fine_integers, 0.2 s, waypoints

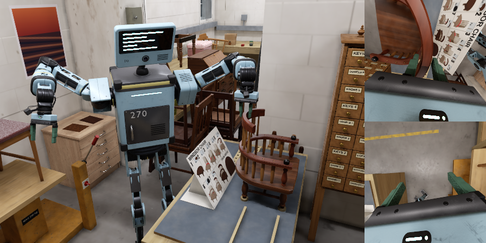R 245 -539 1154, 29 -19 -94, -56 -83 -1, 110. L 427 442 1207, 0 1 -100, -69 -72 -1, 34. Base. Camera 1633 -269 1755, -88 27 -39, 31 95 -2
24481,-53858,115430,28690,-8830,5089,10966,42680,44197,120678,-29041,11690,-12,3388,0,0,0

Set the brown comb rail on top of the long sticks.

24484,-53858,115409,28691,-8828,5082,10966,42680,44199,120669,-29019,11679,-25,4388,-8,5,-3
